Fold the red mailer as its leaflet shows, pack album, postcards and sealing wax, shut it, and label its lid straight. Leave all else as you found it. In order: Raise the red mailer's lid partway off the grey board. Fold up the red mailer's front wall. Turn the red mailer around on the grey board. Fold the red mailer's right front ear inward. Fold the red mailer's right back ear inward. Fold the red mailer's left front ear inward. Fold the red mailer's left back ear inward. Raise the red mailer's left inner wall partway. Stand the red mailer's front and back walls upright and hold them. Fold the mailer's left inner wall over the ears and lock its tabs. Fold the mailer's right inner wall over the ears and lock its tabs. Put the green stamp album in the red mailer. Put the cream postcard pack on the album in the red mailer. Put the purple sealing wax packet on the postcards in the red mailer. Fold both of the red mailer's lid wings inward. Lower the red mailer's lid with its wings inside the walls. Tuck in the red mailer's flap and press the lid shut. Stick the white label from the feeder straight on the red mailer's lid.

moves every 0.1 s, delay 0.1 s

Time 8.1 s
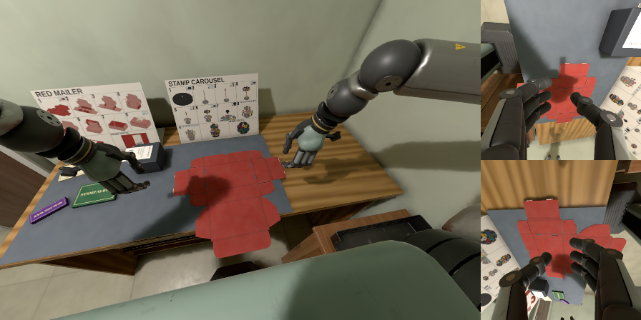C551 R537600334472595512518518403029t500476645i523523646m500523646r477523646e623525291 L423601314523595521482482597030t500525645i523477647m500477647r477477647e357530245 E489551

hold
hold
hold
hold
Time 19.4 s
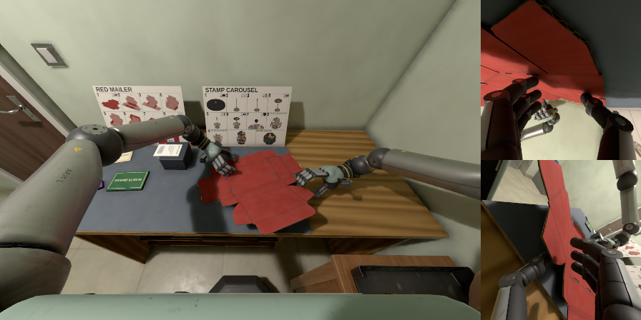C549 R558635334407529476463419545031t500475645i523524647m500524647r477524647e629562279 L488645369575561473519519596063t500541645i523457647m500461647r477461647e414565316 E500548

R487502492503501502500 Li500501501
Li500502501
Li500502501
hold
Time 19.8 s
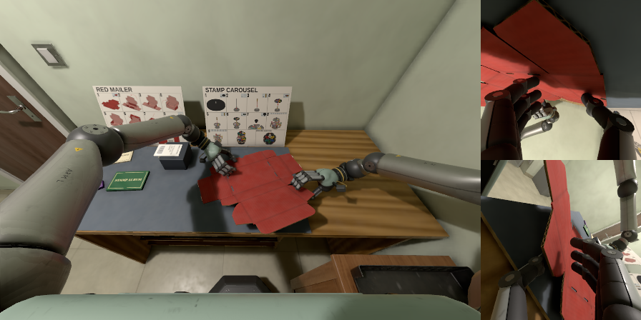C549 R554636332406527477466416542032t500474645i523524647m500524647r477524647e628564279 L488645369574561473519519596064t500543645i523458647m500461647r477461647e414565317 E500548

Li500502501
hold
Rt500503500i500496500m500496500r500496500 L498505497t500507500i500499500m500495499r500495499
Rt500505500i500494500m500494500r500494500 L498500497t500508500i500498500m500495500r500495500
L498494497i500497500
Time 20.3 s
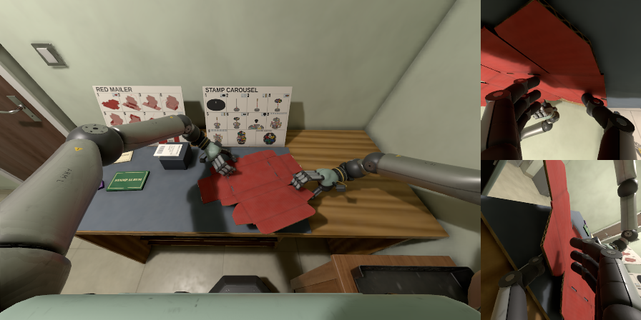C549 R554636332406527477466416542031t500475645i523523647m500523647r477523647e628564279 L488645369574561473520520596065t500543645i523458647m500460647r477460647e414564317 E500548

Rt500505500i500494500m500494500r500494500 L498488498t500507500
Rt500505500i500494500m500494500r500494500 L500485498t500501500
R499499498t500505500i500494500m500494500r500494500 L502486498t500497500
Rt500505500i500494500m500494500r500494500 L506490499500502500500
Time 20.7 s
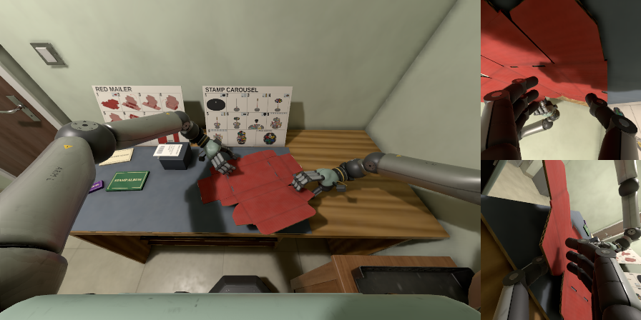C549 R554636332406527477466416542018t500480645i523516647m500516647r477516647e629564278 L488641368574561473519520596076t500550645i523456647m500456647r477456647e411562315 E500548

Rt500505500i500494500m500494500r500494500 L512494499500504500500
Rt500505500i500494500m500494500r500494500 L517497499500506500500t500498500
Rt500505500i500494499m500494499r500494499 L519498499500507500500
Rt500505500i500495499m500495499r500495499 L520499498500507500500
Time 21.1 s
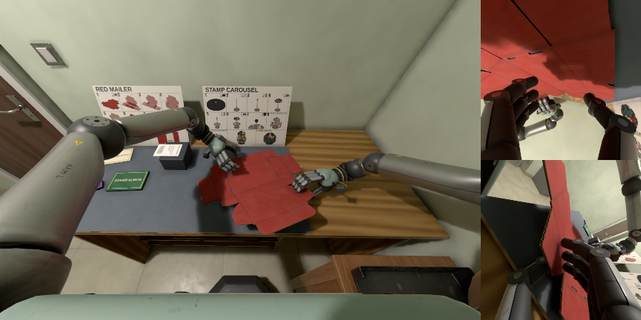C549 R554636332406527477466416542004t500486645i523508647m500508647r477508647e629564278 L494639368572561468525520595073t500546645i523456647m500456647r477456647e417560317 E500548

Rt500502500 L520499498500506500500
Rt500504498i500498499 L515499498501505500500
Rt500509496i500496498m500496498r500495498 L506499498
Rt500512494i500495497m500494497r500493497
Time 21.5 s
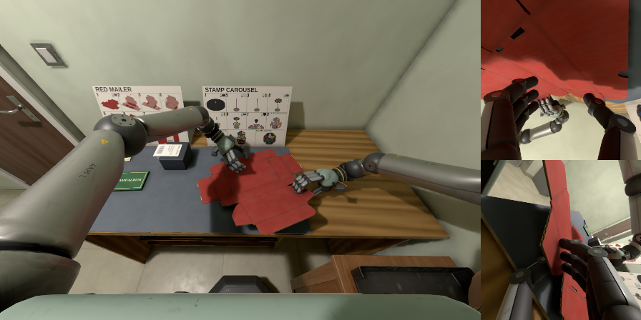C549 R554636332406527477466416542001t500488645i523506646m500506647r477507647e628564278 L502639368569562462533520592072t500546645i523456647m500456647r477456647e429560319 E500548

L498499499
Rt500512495i500495498m500493498r500492497
hold
hold
R500500498m500494497 L499500497
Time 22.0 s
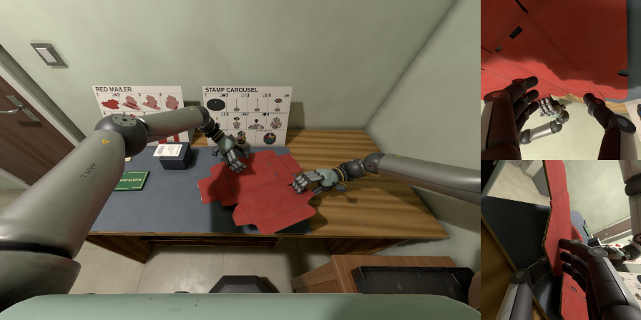C549 R554636332406527477466416542000t500489644i523505646m500505647r477506647e629564278 L502638368569562462533519592072t500546645i523456647m500456647r477456647e430560320 E500548

L498501497
R499499498 L498500498
hold
hold
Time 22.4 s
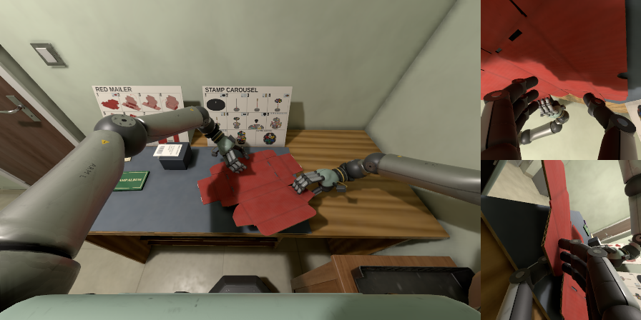C549 R554636332406527477466416542000t500489645i523505646m500505646r477506647e629564278 L502639368569562462533519592072t500546645i523456647m500456647r477456647e429560320 E500548

R495499493500502500500
R489499485500505500500
R483500477500508500500
R479500472500511500500
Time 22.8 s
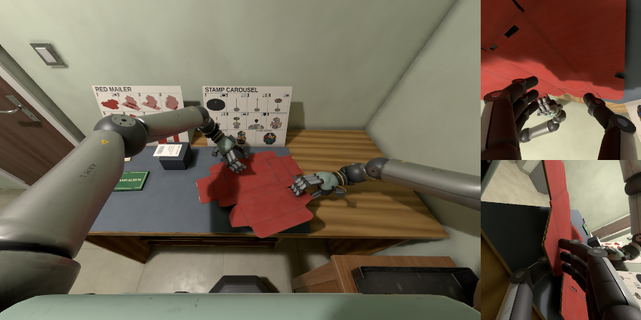C549 R551636328405527482468416543000t500489645i523505646m500505646r477506647e631565273 L502639367569562462533519592072t500546645i523456647m500456647r477456647e429560319 E500548

R475499469500513500500
R473499468500513500500
R472499470500512500500
R474499474499511500500
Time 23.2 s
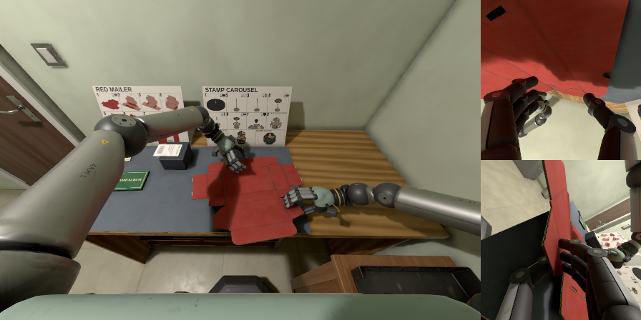C549 R540636315404527500477416549000t500489645i523505646m500505646r477506647e638566258 L501639368569562462533519592072t500546645i523456647m500456647r477456647e429560320 E500548

R479499479499509500500
R485499485500507500500
R492499492
R497499496500501500500
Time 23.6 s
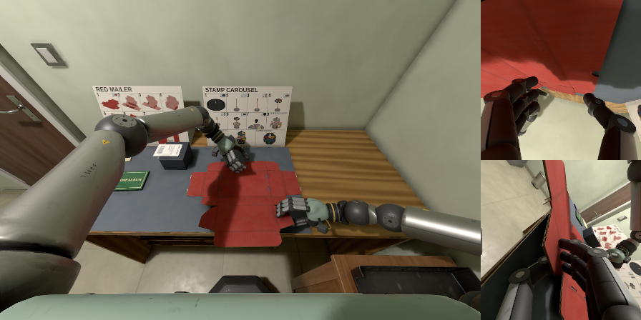C549 R532636308404526512483416552000t500489645i523505646m500505646r477506647e640566250 L502639368569562462533519592072t500546645i523456647m500456647r477456647e430560320 E500548

hold
hold
Rt500509496i500497499m500495498r500494497 L499506498
Rt500503499i500499500m500498499r500498499 L499514498500499500500
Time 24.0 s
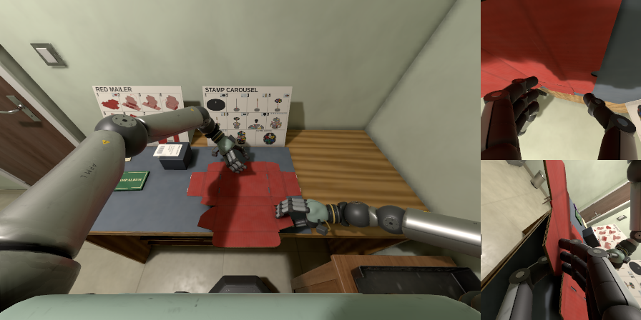C549 R532636308404526513484416552000t500489645i523505646m500505646r477506647e640566250 L502639368569562462533519592072t500546645i523456647m500456647r477456647e430560320 E500548

Rt500499500i500501500m500501500r500501500 L499515498
L499511498
Rt500499500i500501500m500501500r500501500 L499508498
Ri500501500m500501500r500501500 L500507498
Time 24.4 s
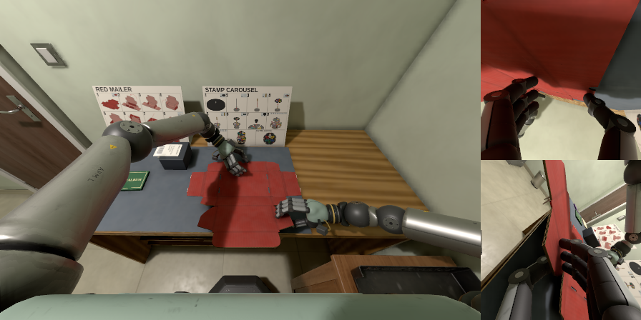C549 R532636308404526513484416552002t500487645i523506646m500507647r477508647e640566250 L502645368569562463532519593072t500546645i523456647m500456647r477456647e431564319 E500548

Rt500497500i500503500m500503500r500503500 L499508498
R499499501499500499500t500493500i500509500m500509500r500508500 L499510497
R497491508492502497500t500490500i500512500m500512500r500511500 L499511497i500501500
R495483515485504494500t500488500i500514500m500513500r500513500 Li500502500
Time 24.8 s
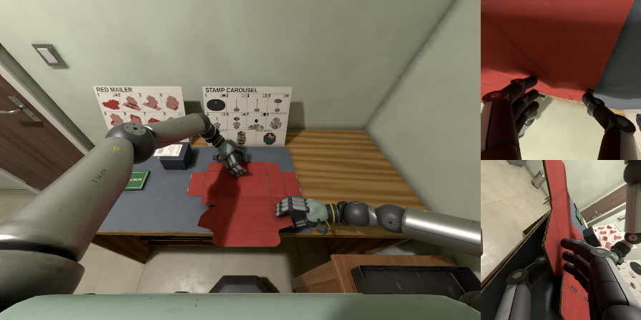C549 R532636309405528512483417554010t500483645i523511646m500512647r477512647e640566251 L502646369570561463532518593070t500544645i523454647m500456647r477456647e432566320 E500548

R494479518481505493500t500488500i500513501m500512500r500512500e500490508 Lt500503501
R495479520479507494500t500490499i500509500 Li500503500
R497480524476510495500t500492499i500505500 Lt500504501i500504500
R499483527473512495500
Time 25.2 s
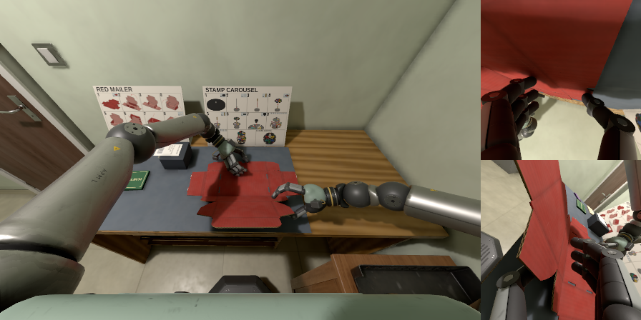C549 R530627317409540511483439577037t500470645i523525647m500524647r477525647e640562254 L502645369570561464532518593069t500543645i523454646m500456647r477456647e432566320 E500548

R500486530472513496500m500501500 Lt500505501
R501489533471513497500 Li500505501
R500494534473509496500t500502500 Lt500506501
R499498535474506494500t500503500e482496543 Lt500506500i500506500
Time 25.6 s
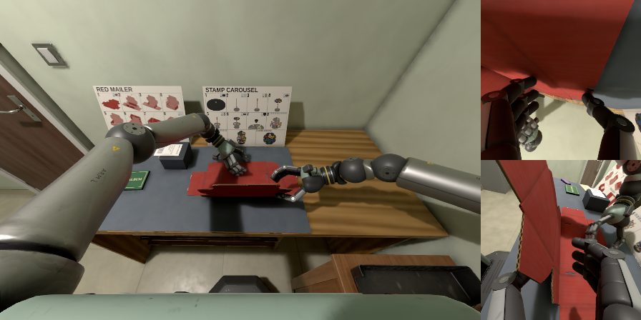C549 R531622330413549508496478597043t500465645i523526646m500526647r477526647e637561262 L502645369570561464532518593070t500544645i523454646m500456647r477456647e432566321 E500548

R499502535475503493500t500504500 Lt500506500i500506500
R499505534476501494500t500505500 Lt500507500
R499509533478500496500t500506500 Li500507500
R499512531482500498500t500506500
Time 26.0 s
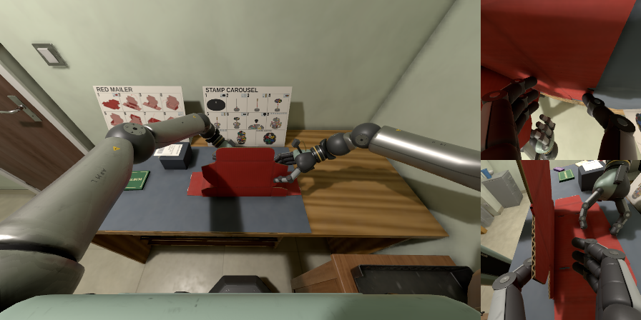C549 R531623345418556491499515599042t500466645i523526646m500526647r477526647e628560282 L502645369570561464532518593070t500544645i523454646m500456647r477456647e432566320 E500548

R499514528484500499500t500506500 Lt500507500
R499514523487500500500 Lt500508500i500507500
R499509514493501500500t500505499
Li500508501
